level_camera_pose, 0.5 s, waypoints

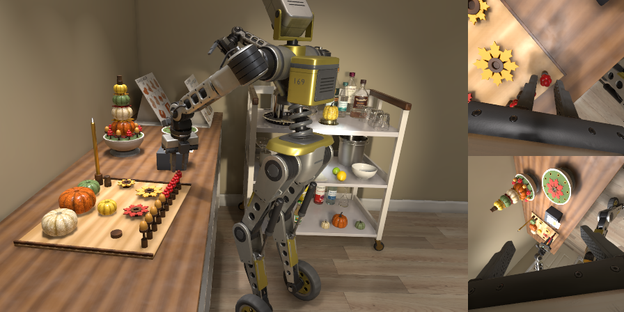R -76 125 1757, -45 65 -62, 65 71 28, 110. L -173 430 1060, -10 98 16, 87 0 50, 29. Base. Camera 520, 1 34 94, 100 -4 0
R481531689455565438565571528110 L457607515490598516587500550029 B500500500

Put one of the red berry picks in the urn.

L457614515491598516587500550029 B499500500
